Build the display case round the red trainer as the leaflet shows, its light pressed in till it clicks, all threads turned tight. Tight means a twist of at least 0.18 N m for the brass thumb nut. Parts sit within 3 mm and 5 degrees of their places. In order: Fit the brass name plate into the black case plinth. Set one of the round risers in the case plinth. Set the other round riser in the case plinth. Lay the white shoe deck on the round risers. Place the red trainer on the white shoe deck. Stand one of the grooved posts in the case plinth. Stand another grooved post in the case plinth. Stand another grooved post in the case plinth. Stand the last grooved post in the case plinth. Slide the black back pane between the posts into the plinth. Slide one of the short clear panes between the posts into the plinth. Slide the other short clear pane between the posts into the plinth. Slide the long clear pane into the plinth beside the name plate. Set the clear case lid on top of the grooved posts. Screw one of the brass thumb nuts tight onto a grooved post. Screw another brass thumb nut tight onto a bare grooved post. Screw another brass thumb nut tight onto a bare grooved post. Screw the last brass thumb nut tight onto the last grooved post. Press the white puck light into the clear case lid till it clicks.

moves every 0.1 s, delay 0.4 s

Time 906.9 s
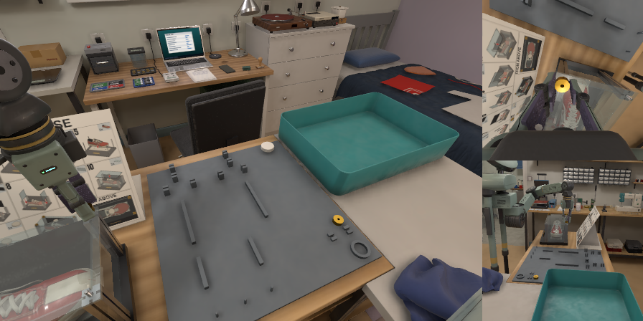C540 R426581314500600500566500425024e409541228 E471541

R499503500
R500504500
R501504500
R500503499
hold
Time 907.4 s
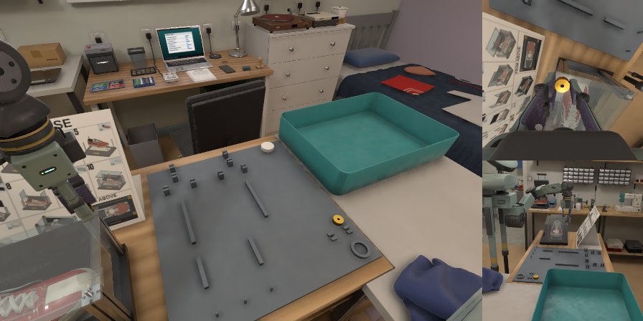C540 R426582314500600500566500425024e409541227 E471541

hold
R500502499500522500500
R500503499500545500500
R500503499500554501500e492517505
R500503500500555501500e496510503
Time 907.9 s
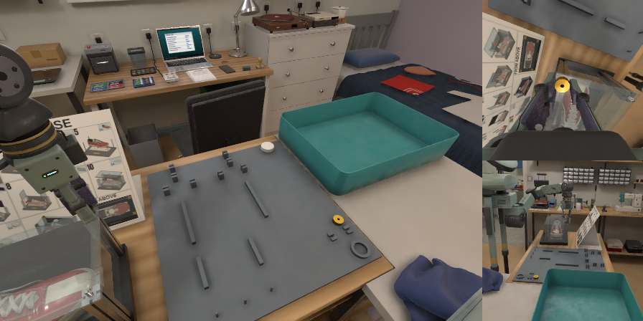C540 R426583314500600500566500425024e409541227 E471541

R500503500500556500500e499503500
R500503500500556500500e499503499
R500502500501557500500e499503499
R500502500500556500500e499502499
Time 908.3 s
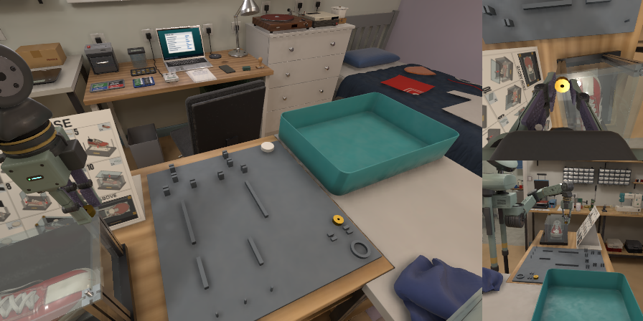C540 R426583314500600500512500401024e406547230 E471541

R500502500500556500500e499503500
R500502500500556500500e499502499
R501502500500556500500e502496497
R501502500501557500500e501499498
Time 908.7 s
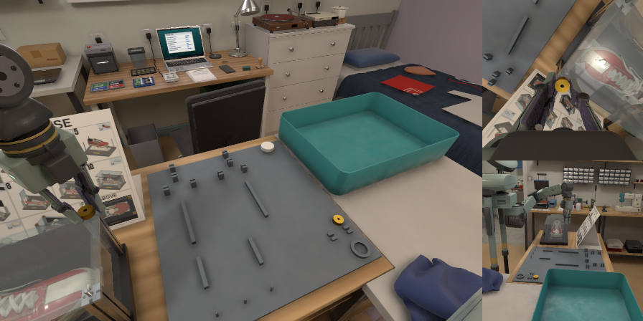C540 R426583314500600500437500422024e406547230 E471541

R501502500500555500500e499502499
R501502500500557500500e499501500
R501502499500556500500e498505500
R501502499500556501500e500501499
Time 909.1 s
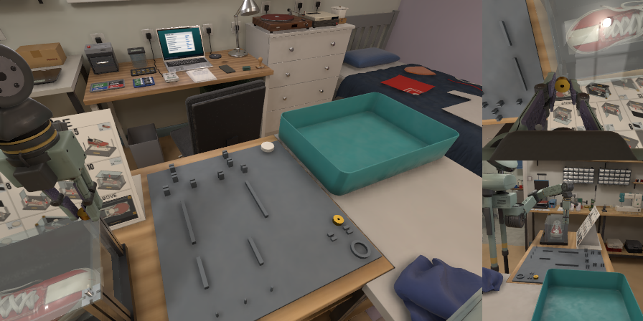C540 R426583314500600500402500482024e406547229 E471541

R501502499500555501500e499503500
R501502499500555500500e500501499
R501502499500556500500e500500498
R501502499500557500500e500500498
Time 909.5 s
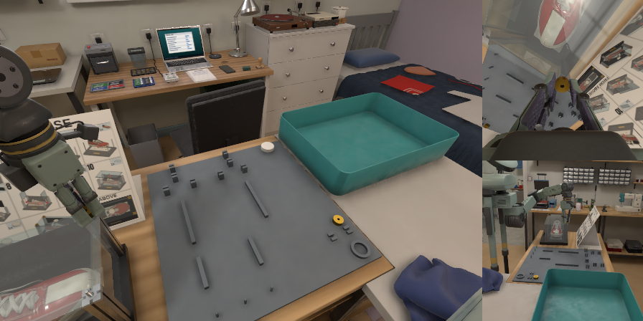C540 R426583314500600500419500559024e406548230 E471541

R501502499500557500500e501498498
R501502499500556500500e501498497
R501502498500555500500e499503499
R501502498500555500500e499503498
